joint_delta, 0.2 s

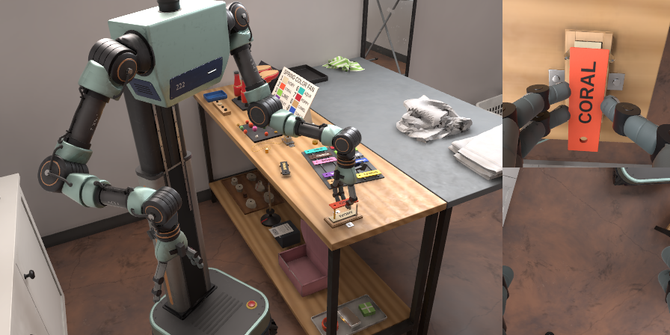R joints -15 39 112 38 -92 -76, 346 -385 146, 0 0 -100, 0 100 0, 126, tips 0 -75 146, 12 74 147, -12 74 147. L joints 17 0 72 0 -89 151, 509 235 75, 0 0 -100, 87 -49 0, 25, tips 0 21 145, 12 -21 147, -12 -21 146. Torso joints 892. Base. Camera 1056 -906 976, -55 66 -51, 79 60 -7

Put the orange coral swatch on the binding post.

Rt500500500i500500500m500500500 L500501494501507500485t500485495i500512496m500510497
